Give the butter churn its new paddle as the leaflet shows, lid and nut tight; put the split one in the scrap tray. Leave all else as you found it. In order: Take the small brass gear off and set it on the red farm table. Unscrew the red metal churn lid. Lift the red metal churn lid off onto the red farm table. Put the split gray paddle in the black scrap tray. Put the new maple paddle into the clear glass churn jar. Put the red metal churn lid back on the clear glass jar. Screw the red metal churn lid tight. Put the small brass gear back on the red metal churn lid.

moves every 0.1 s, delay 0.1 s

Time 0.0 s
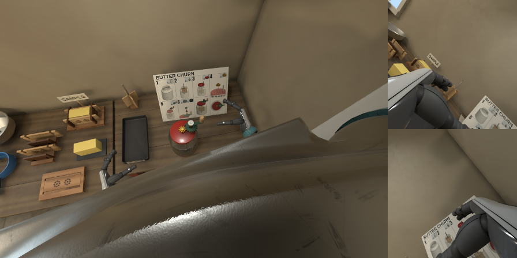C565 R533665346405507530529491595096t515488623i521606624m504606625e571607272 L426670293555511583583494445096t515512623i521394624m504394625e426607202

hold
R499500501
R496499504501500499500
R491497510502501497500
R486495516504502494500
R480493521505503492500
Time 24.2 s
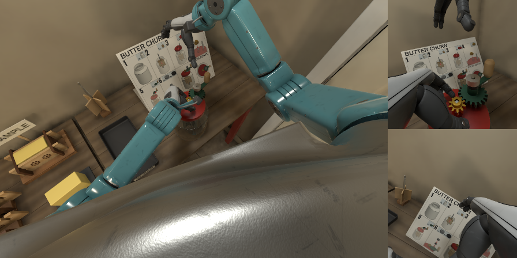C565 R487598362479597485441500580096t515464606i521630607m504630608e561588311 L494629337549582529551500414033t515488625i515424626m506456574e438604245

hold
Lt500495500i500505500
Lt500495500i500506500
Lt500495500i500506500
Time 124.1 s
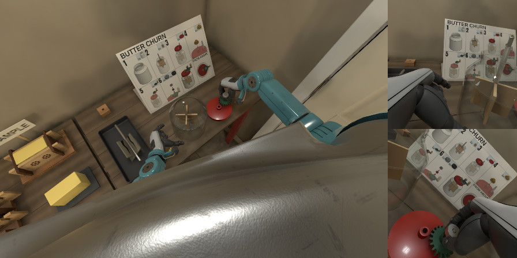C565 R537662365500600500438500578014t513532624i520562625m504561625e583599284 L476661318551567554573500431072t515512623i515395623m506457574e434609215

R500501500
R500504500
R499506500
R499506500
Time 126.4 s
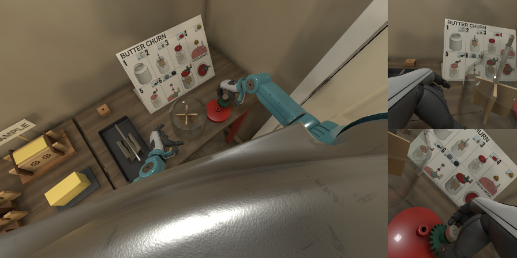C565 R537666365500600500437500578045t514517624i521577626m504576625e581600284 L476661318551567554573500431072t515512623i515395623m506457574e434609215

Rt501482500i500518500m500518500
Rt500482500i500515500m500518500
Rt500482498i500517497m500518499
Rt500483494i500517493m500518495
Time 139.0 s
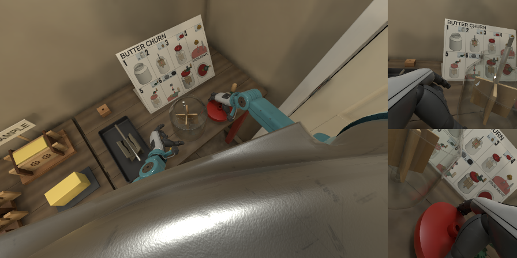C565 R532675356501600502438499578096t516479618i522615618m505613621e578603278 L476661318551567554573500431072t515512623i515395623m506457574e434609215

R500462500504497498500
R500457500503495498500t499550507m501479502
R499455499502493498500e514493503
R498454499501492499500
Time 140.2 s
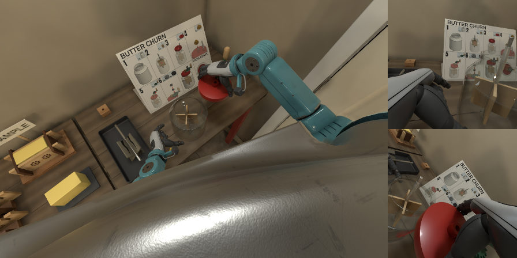C565 R519627353503600509418497558096t516479618i522614618m505613621e587596286 L476661318551567554573500431072t515512623i515395623m506457574e434609215

R482486495500496500500
R488490496
R494494498500499501500
hold
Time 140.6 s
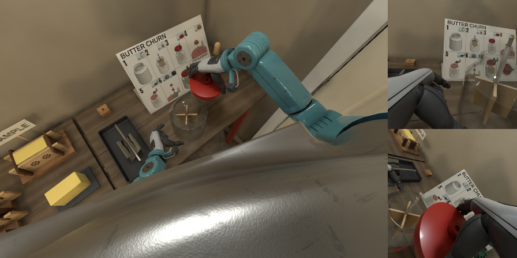C565 R512622351502600509416497554096t516479618i522614618m505613621e583596290 L476661318551567554573500431072t515512623i515395623m506457574e434609215

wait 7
Rt499551507
hold
hold
hold
hold
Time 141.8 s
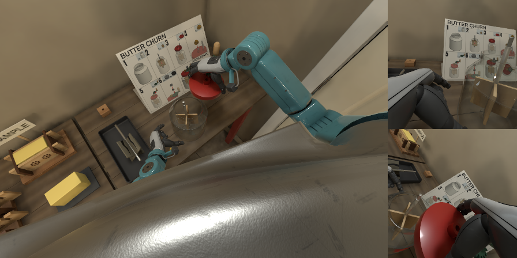C565 R512622351502600508416497553096t515479618i522614618m505613621e583596290 L476661318551567554573500431072t515512623i515395623m506457574e434609215

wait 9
Rt500552506m500480501
hold
hold
hold
hold
hold
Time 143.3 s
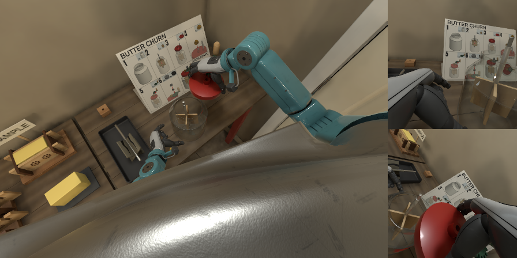C565 R512622351502600508416497553096t515479618i522614618m505613621e583596290 L476661318551567554573500431072t515512623i515395623m506457574e434609215

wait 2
R492499494
R483499488
R476498483
R473498481500499500500
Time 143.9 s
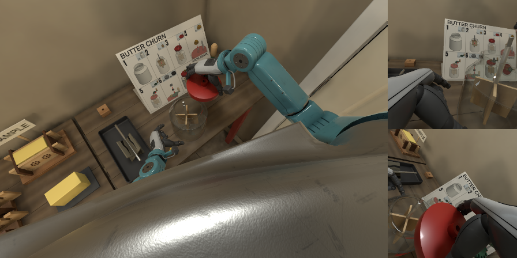C565 R508622349502600508416497553096t515479618i522614618m504613621e581598290 L476661318551567554573500431072t515512623i515395623m506457574e434609215

R472498479
R473499479499500501500
R475502481e480509492
R478505483t502553506
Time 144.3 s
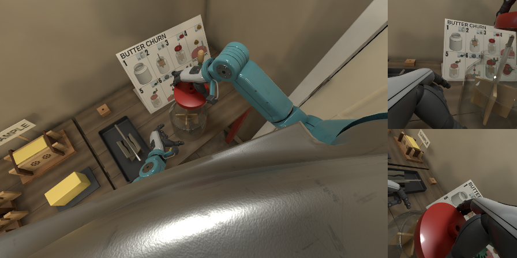C565 R497622340501600508415497553096t515479618i522614618m504613621e573601289 L476661318551567554573500431072t515512623i515395623m506457574e434609215

R486510489
R495512496
R500508500
hold
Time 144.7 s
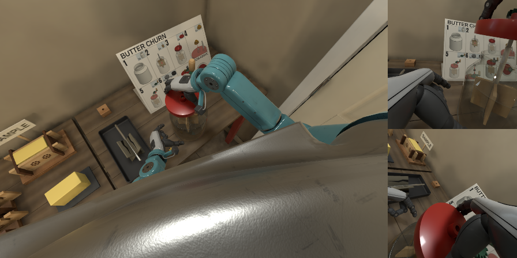C565 R490626336501600507415497553096t515479618i522614619m504613621e568603285 L476661318551567554573500431072t515512623i515395623m506457574e434609215

R500499500
hold
hold
hold
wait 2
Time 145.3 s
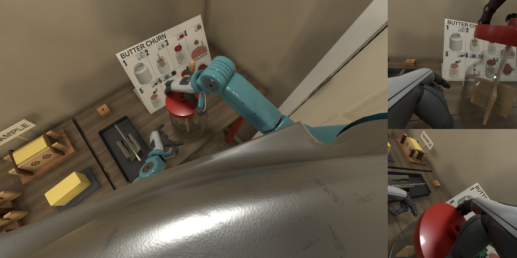C565 R490627336501600507415497553096t515479618i522614619m504613621e569603285 L476661318551567554573500431072t515512623i515395623m506457574e434609215

hold
R500500500
R500501500
R500502500
R500502500
R500503500
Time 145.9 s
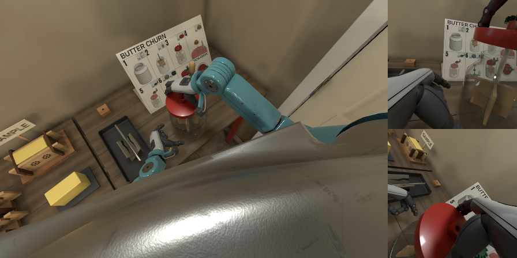C565 R490628336501600507415497553096t515479618i522614619m504613621e569604285 L476661318551567554573500431072t515512623i515395623m506457574e434609215

R500503500
R501503500
R501503500
R502503500
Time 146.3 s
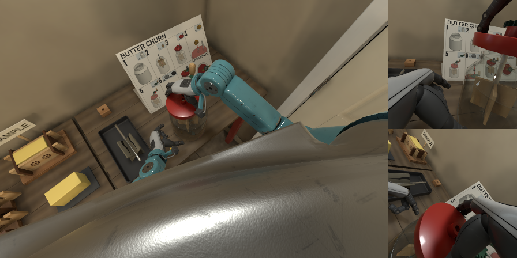C565 R491630336501600507415497553096t515479618i522614619m504613621e569604284 L476661318551567554573500431072t515512623i515395623m506457574e434609215

R503502501
R504501503
R505501503t502554506i498459506m501481501
R505501503
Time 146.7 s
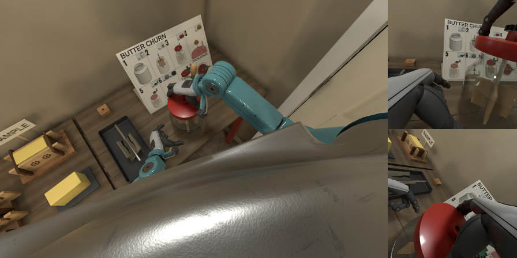C565 R492631337501600507415497553096t515479618i522614619m504613621e570604284 L476661318551567554573500431072t515512623i515395623m506457574e434609215

R504501502
R504501502
R504502502
R503502501
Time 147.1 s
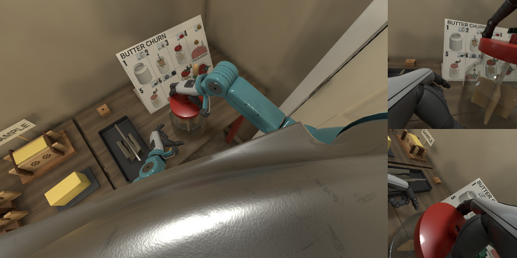C565 R494633338501600507415497553096t515478618i522614619m505613621e572603283 L476661318551567554573500431072t515512623i515395623m506457574e434609215

R501503500
R500504500
R500504500
R500504500
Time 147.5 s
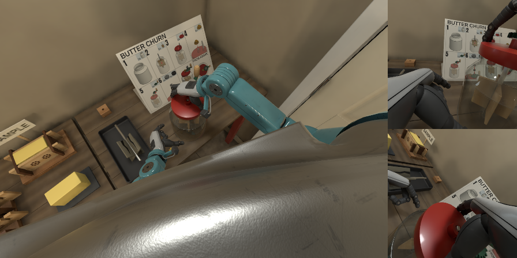C565 R495635338501600507415497553096t515478618i522614619m505613621e573603283 L476661318551567554573500431072t515512623i515395623m506457574e434609215

R500504500
R500503500
hold
hold
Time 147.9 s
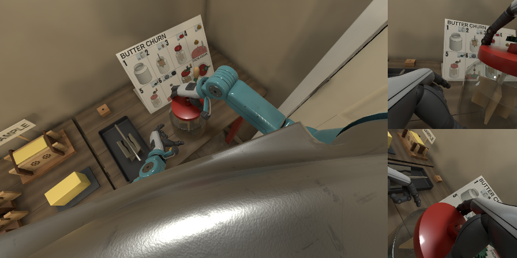C565 R495636338501600507415497553096t516478618i522614619m505612621e573603283 L476661318551567554573500431072t515512623i515395623m506457574e434609215

hold
hold
hold
hold
Rt500555506
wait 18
Rt499555506i498460506
hold
hold
R500500500500505501500
R500500500500510501500t499556506
R500500501500516500500
R500500501500521500500
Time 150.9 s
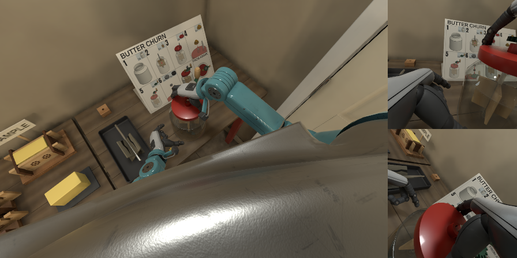C565 R494636338501600507419496559096t514478618i522614619m505612621e571604281 L476661318551567554573500431072t515512623i515395623m506457574e434609215

R501500501500527500500
R501501501500531500500e479507484
R501501500501530500500t502557506e487502496
R501500501501525500500e492499505
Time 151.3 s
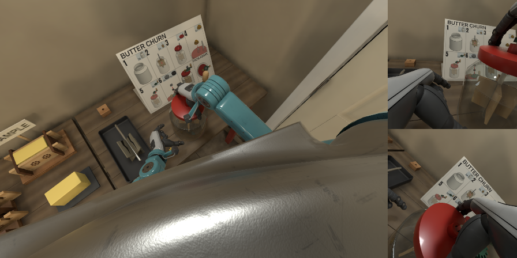C565 R495636338503600506447497585096t514478618i523613619m505612621e563608273 L476661318551567554573500431072t515512623i515395623m506457574e434609216

R500500501500518500500e495498508
R500500501500513499500t503556506i497461505e497498509
R501500501500507499500
Rt504557506
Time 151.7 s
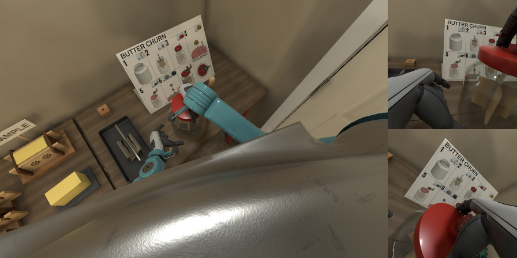C565 R495637338504600505474496596096t513478618i523613619m505612621e560607276 L476661318551567554573500431072t515512623i515395623m506457574e434609216

hold
R500500501
hold
hold
hold
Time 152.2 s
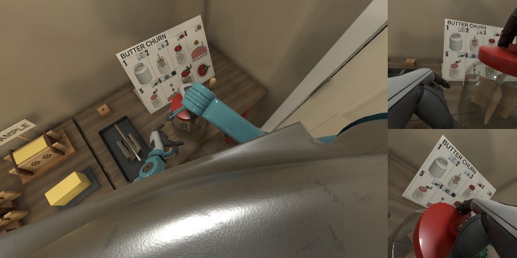C565 R495637338505600505476496597096t515478618i522613619m505612621e560607276 L476661318551567554573500431072t515512623i515395623m506457574e434609216

hold
Rt501532508i498481505m501491501
R500499501t499500500i500500501m500500501
R500497501t500499499i500501499m500501499
R500495501t500499499i500501499m500501499
R500488501t499499499i500501499m500502498
R500480500499499501500t499498498i500502498m500503498
R500470496497497503500t500491493i499509493m500510493
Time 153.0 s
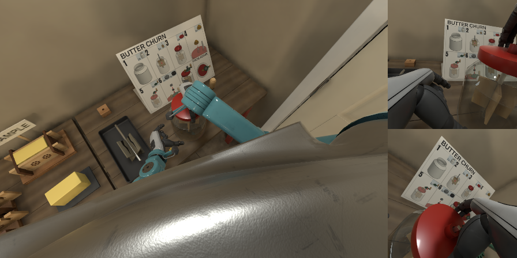C565 R495634338505600505476496597096t515475616i522616618m505614620e560607277 L476661318551567554573500431072t515512623i515395623m506457574e434609215

R500462492495495504500t499488489i499512490m500514489
R500458493496490503500t500491491i499511492m499512491
R498461496498484501500m499508494
R497471497499476500500t501499499i500503498
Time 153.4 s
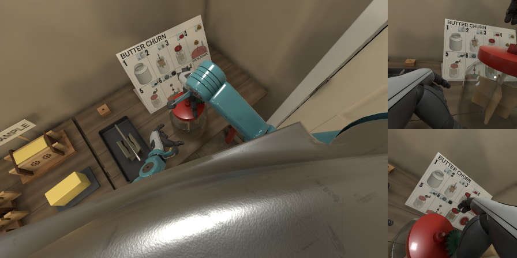C565 R495619336500600501468499595096t514464607i521627609m505627610e558606281 L476661318551567554573500431072t515512623i515395623m506457574e434609215

R496482497500468499500
R495491496500461500500
R494497496499456500500
R494500498499453500500
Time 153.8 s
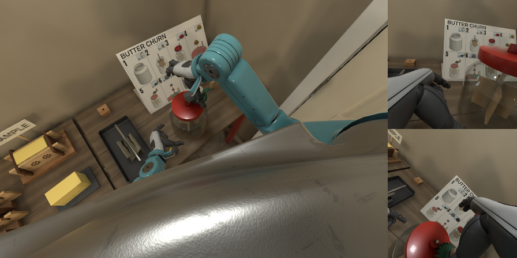C565 R493610334501600500430500571096t515463606i521630607m504630608e563602290 L476661318551567554573500431072t515512623i515395623m506457574e434609215

R495500499500452501500
R496500500499453501500
R497501501499453501500
R498501502499453501500
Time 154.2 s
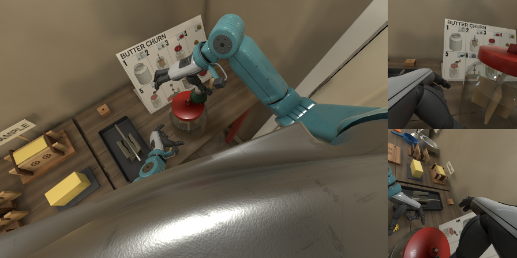C565 R491610333501600500400501509096t515463606i521630607m504630608e568595301 L476661318551567554573500431072t515512623i515395623m506457574e434609215

R498500503499453500500e480482526
R499500504500453500500
R499500504500452500500e481468531
R501500505500452500500e485456535
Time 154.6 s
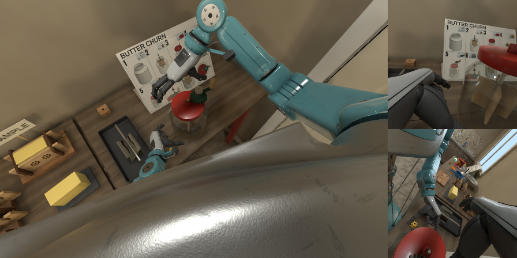C565 R490610334500600500418500442096t515463606i521630607m504630608e561586313 L476661318551567554573500431072t515512623i515395623m506457574e434609215

R504500507500453500500e483452533
R504500507500454501500e478453526
R504499507500455500500e473456520
R504499506500459500500e473463513
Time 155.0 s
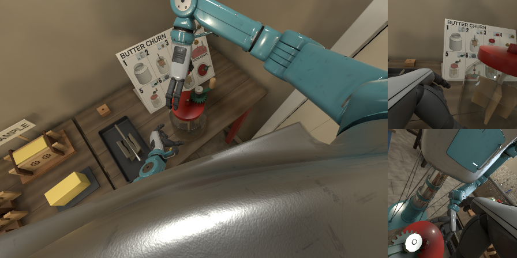C565 R491610337500600500476500403096t515463606i521630607m504630608e553567326 L476661318551567554573500431072t515512623i515395623m506457574e434609215

R504502505500464500500e477471507
R504509504500472500500e482483502
R503518502500480500500e485492500
R501526501501487500500e487500498
